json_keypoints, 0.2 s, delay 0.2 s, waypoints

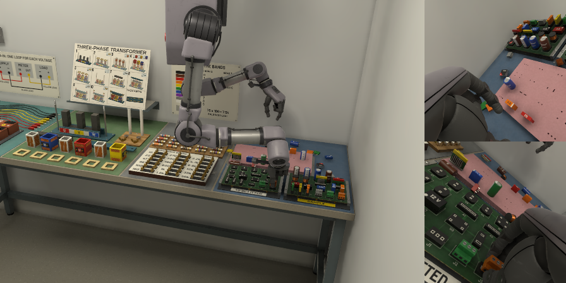R 329 -173 28, 4 6 -100, 22 97 6, 9, tips 15 35 123, 22 59 125, 5 59 125, -12 43 56, -28 40 50. L 371 215 157, 0 0 -100, -82 58 0, 21, tips 15 -21 124, 23 -71 126, 5 -43 74, -11 -40 66, -27 -38 60. Base. Camera 67 -1560 844, 1 91 -42, 100 0 3
{"right": {"points": [324.9, -179.9, 147.3, 326.1, -187.4, 26.6, 332.6, -158.8, 28.5], "thumb": [14.9, 34.6, 123.3], "index": [21.5, 59.2, 125.0], "middle": [5.0, 58.8, 124.8], "ring": [-11.8, 43.2, 55.5], "little": [-27.8, 40.4, 50.4]}, "left": {"points": [370.4, 215.3, 276.6, 354.1, 227.2, 156.6, 387.4, 203.6, 156.7], "thumb": [14.7, -21.4, 124.2], "index": [22.7, -71.4, 125.6], "middle": [5.0, -43.1, 73.9], "ring": [-11.3, -40.2, 65.5], "little": [-27.1, -37.9, 59.5]}, "base": [0.0, 0.0, 0.000]}

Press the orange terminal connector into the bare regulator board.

{"right": {"points": [324.2, -181.2, 139.6, 325.5, -183.5, 19.2, 330.0, -164.0, 20.5], "thumb": [20.9, 74.6, 100.3], "index": [19.5, 37.2, 115.0], "middle": [5.0, 35.8, 110.8], "ring": [-11.6, 43.3, 55.6], "little": [-27.6, 40.5, 50.3]}, "left": {"points": [370.3, 216.9, 276.6, 354.2, 227.1, 156.4, 387.4, 203.5, 156.9], "thumb": [14.6, -21.5, 124.2], "index": [22.9, -70.8, 125.6], "middle": [5.0, -43.1, 74.1], "ring": [-11.6, -40.2, 64.8], "little": [-27.4, -37.8, 59.6]}, "base": [-0.1, 0.0, 0.000]}
